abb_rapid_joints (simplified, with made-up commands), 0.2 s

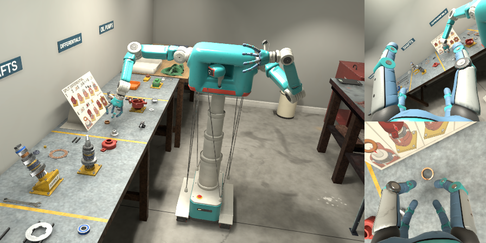R joints -4 93 -34 97 61 -53 -90, 278 -681 77, 6 -37 -93, -37 85 -36, 51, tips 0 -32 123, 32 0 123, 0 32 123, -32 0 123. L joints 54 41 -3 108 -66 71 -104, 417 116 566, 2 -99 -14, -99 -4 12, 126, tips 0 73 123, 73 0 123, 0 -73 123, -73 0 123. Torso joints 558. Base. Camera 2085 13 957, -90 -11 -43, -15 99 6
T_ROB_R: MoveAbsJ [-4.0,93.1,-34.1,97.0,61.1,-53.5,-90.3], v10, fine, tool0;
T_ROB_R: g_MoveTo 50.8;
T_ROB_R: Set_thumb [0.0,-32.2,123.4];
T_ROB_R: Set_index [32.2,0.0,123.2];
T_ROB_R: Set_middle [0.0,32.1,123.4];
T_ROB_R: Set_ring [-31.9,0.0,123.4];
T_ROB_L: MoveAbsJ [54.2,40.7,-3.0,108.1,-66.3,71.3,-103.6], v10, fine, tool0;
T_ROB_L: g_MoveTo 126.1;
T_ROB_L: Set_thumb [0.0,72.7,123.1];
T_ROB_L: Set_index [72.8,0.0,123.1];
T_ROB_L: Set_middle [0.0,-72.8,123.1];
T_ROB_L: Set_ring [-72.8,0.0,123.1];
Set_torso [557.6];
Set_base [0.0,0.0,0.0];

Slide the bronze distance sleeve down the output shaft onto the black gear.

T_ROB_R: MoveAbsJ [-4.2,91.8,-34.7,96.4,59.5,-53.2,-89.9], v80, fine, tool0;
T_ROB_R: g_MoveTo 51.3;
T_ROB_R: Set_thumb [0.0,-32.4,123.4];
T_ROB_R: Set_index [32.6,0.0,123.3];
T_ROB_R: Set_middle [0.0,32.4,123.4];
T_ROB_R: Set_ring [-32.2,0.0,123.4];
Set_base [-0.1,0.0,0.0];
